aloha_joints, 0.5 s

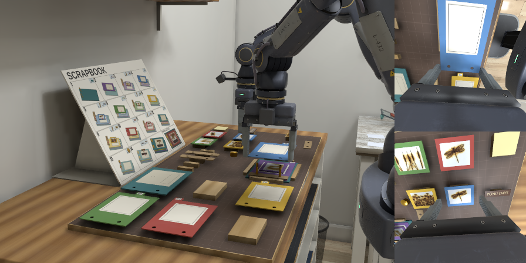R joints 2 36 -5 82 -20 62 3, 535 -286 65, 0 0 -100, 1 -100 0, 92. L joints -16 28 13 110 -29 56 -43, 390 75 81, 0 0 -100, -100 -1 0, 94. Torso joints 495. Base. Camera 190 1128 374, 33 -92 -22, -94 -34 1
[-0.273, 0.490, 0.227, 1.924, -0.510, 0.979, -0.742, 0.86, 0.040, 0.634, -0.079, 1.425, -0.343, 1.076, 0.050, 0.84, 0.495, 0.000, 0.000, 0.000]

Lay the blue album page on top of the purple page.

[-0.301, 0.540, 0.224, 1.912, -0.523, 0.950, -0.698, 0.77, 0.039, 0.634, -0.080, 1.430, -0.346, 1.067, 0.054, 0.84, 0.495, 0.000, 0.000, 0.000]
